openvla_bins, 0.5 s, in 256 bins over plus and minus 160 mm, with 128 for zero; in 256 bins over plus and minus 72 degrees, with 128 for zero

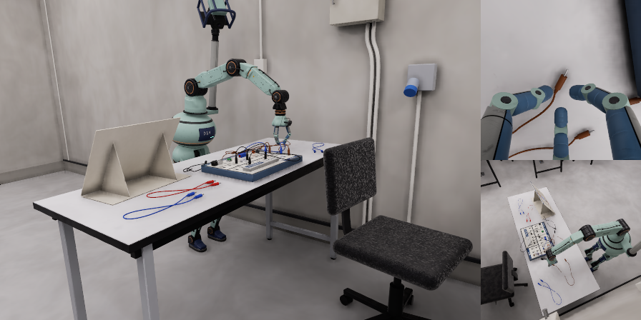R 225 -103 1953, 2 97 22, -100 1 4, 26, tips 0 -20 147, 18 10 146, -19 11 146. Base. Camera 1174, -3 -97 -23

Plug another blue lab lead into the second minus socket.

127 103 122 119 71 124 17 128 133 126 122 125 125 133 125 125 128 128 128
